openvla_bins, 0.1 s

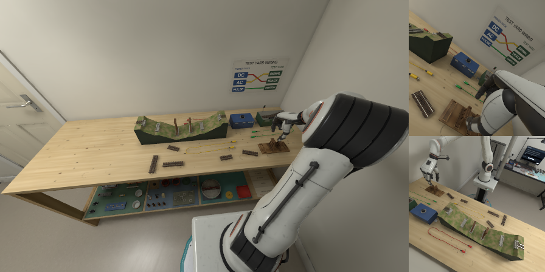R 439 -12 827, -1 69 72, -12 -72 69, 34, tips 21 28 177, 21 105 178, 9 62 105, -14 57 94, -30 56 85. Base. Camera 726, 0 -70 -72

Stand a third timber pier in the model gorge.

129 132 132 128 128 128 65 128 128 128 128 128 128 128 128 128 128 128 128 128 128 128 128 128 128
